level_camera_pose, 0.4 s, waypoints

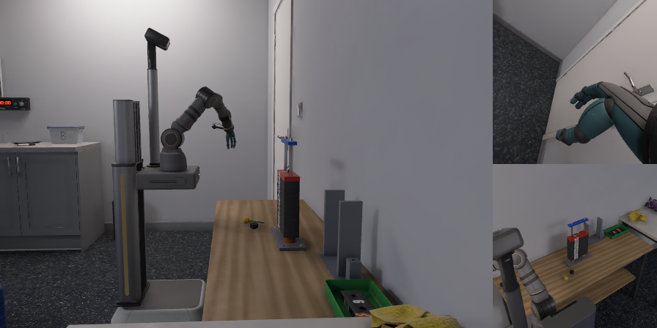R -96 182 2285, 0 100 0, 38 0 92, 49, tips 12 8 104, 20 70 105, 5 70 105. Base. Camera 438, 0 13 99, 100 0 0
R476545821500600500538500592049t500500500i500500500m500500500 B500500500

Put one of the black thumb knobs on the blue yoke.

R481552809500600500576500565049
